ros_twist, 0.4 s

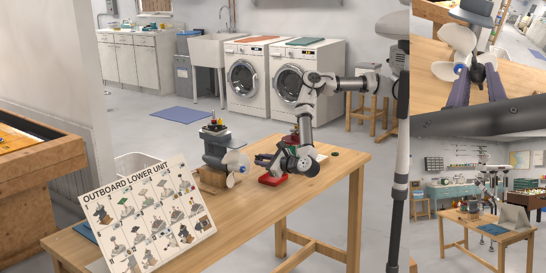R 468 551 161, 98 18 -12, 21 -85 49, 23. Base. Camera -822 1623 858, 79 -51 -33, -56 -83 -7

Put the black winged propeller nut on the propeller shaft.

twist: {linear: {x: -0.024, y: 0.051, z: -0.101}, angular: {x: -0.01, y: -0.25, z: 0.01}}
gripper: {position: 0.015}
cmd_vel: {linear: {x: 0.000, y: 0.000}, angular: {z: 0.000}}
